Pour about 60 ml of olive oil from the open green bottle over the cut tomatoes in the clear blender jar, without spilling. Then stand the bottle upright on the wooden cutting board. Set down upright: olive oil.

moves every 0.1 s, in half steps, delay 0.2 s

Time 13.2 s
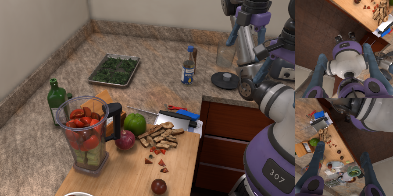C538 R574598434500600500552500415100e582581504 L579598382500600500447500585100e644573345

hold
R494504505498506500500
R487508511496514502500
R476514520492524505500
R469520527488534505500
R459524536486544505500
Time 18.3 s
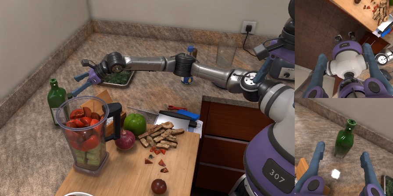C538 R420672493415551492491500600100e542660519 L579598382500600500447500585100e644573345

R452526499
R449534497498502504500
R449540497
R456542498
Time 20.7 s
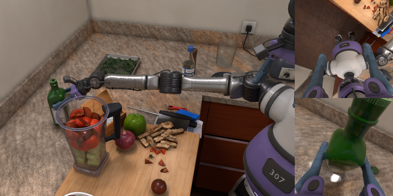C538 R397690492413549493492500600082e525662487 L579598382500600500447500585100e644573345

R500484498
R502466498502500500500
R506440497504500502500
R513422493504500504500
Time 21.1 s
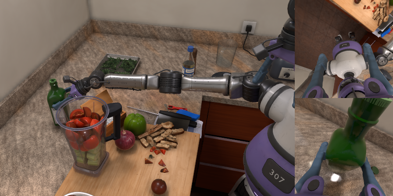C538 R397688491413549494493500600082e525662488 L579598382500600500447500585100e644573345

R521410486508502503500
R526404479512502503500
R531404473516504502500
R539404468518504502500
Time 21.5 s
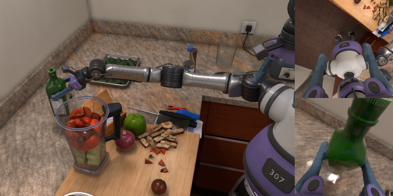C538 R400673489413549497494494600082e527660495 L579598382500600500447500585100e644573345

R543406464520504502500
R547410463522504502500
R550414459522504504500
R552418459522506504500
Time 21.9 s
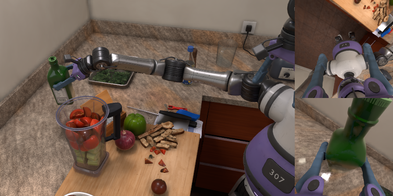C538 R410651481413548509497477597082e529654500 L579598382500600500447500585100e644573345

R558424454524506502500
R563432448524506500500
R567444441522506500500
R570456437520506500500
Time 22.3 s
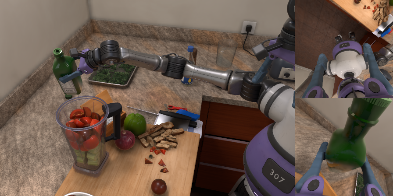C538 R423636471413545522502460592082e529650499 L579598382500600500447500585100e644573345

R570470433520506500500
R570478433522506500500e494476482
R564484437524504500500e497464486
R555488448524504498500e496460482
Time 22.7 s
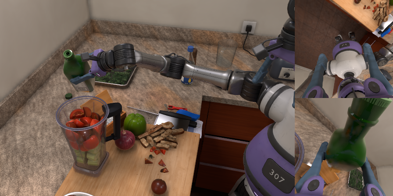C538 R437630459415542532506448585082e527648496 L579598382500600500447500585100e644573345

R539492464522504498500e499464486
R522492480520502498500e499472488
R511494493518500498500e502482498
R506494497512500499500e502488500
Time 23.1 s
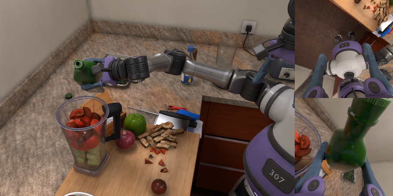C538 R447628450416537541508435576082e527640493 L579598382500600500447500585100e644573346

R504494500508500499500
hold
hold
hold
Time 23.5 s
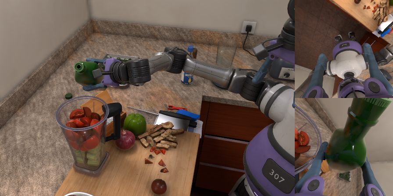C538 R448628449417535543508430571082e527637492 L579598382500600500447500585100e644573345

hold
R502494500
hold
hold
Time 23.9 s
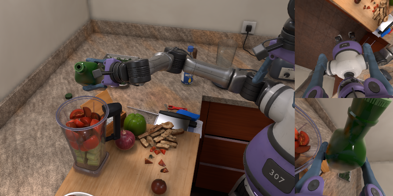C538 R448628449417535543508430571082e527637492 L579598382500600500447500585100e644573345

hold
R504494500508500499500
R504492504516500498500e504486504
R503490506522500498500e506476503
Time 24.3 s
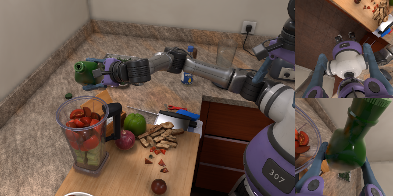C538 R448628449417534544508429570082e527637492 L579598382500600500447500585100e644573345

R503490506526500497500e506476503
R505492506530500497500e506476501
R505494506532500497500e506476501
R503496508534500497500e506476501
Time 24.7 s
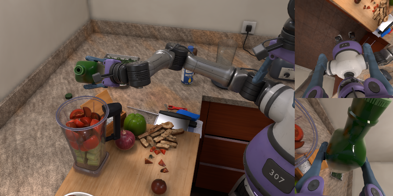C538 R448627451417528549506418557082e528633493 L579598382500600500447500585100e644573345

R503498508536500496500e506476499
R503498506536500496500e506480499
R502498504534500495500e506476495
R502496504534500495500e508474497
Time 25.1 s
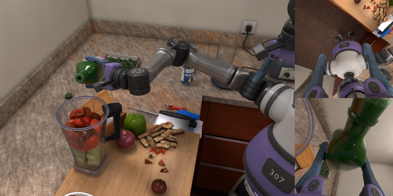C538 R448627452418517555504406535082e529628493 L579598382500600500447500585100e644573345

R502496502536500496500e508474495
R502494500536500496500e507472491
R502490498534500497500
R502488496532500497500
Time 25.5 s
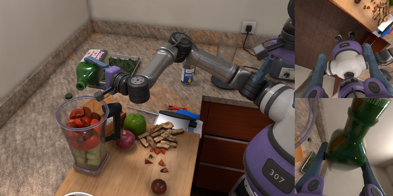C538 R448627453418505557501400509082e531623492 L579598382500600500447500585100e644573345

R501488494530500497500
R501484494526500497500
R501484494520500498500
hold
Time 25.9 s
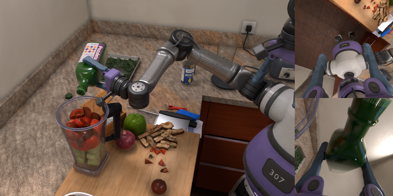C538 R448625452418493557498401486082e531620491 L579598382500600500447500585100e644573345

R502496500504500500500
hold
hold
hold
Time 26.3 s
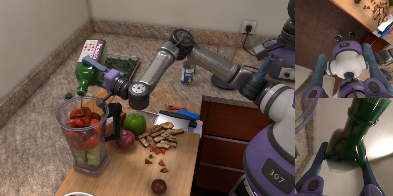C538 R448624452418490556498402479082e531619490 L579598382500600500447500585100e644573345

hold
hold
hold
hold
